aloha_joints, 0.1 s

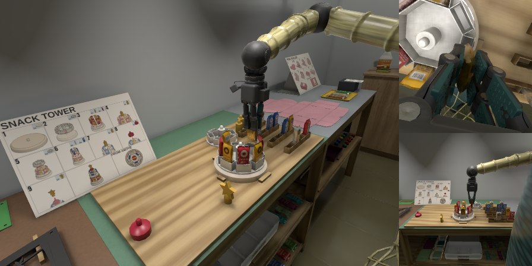R joints 116 53 61 115 -79 -77 -86, 668 -245 944, -1 0 -100, -61 -79 0, 15. Torso joints 600. Base. Camera 734 479 1246, 16 -89 -42, -99 -15 -5
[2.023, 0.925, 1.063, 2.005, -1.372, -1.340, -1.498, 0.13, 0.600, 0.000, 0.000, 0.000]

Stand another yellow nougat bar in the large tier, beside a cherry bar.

[1.995, 0.924, 1.050, 2.009, -1.404, -1.310, -1.489, 0.07, 0.600, 0.000, 0.000, 0.000]
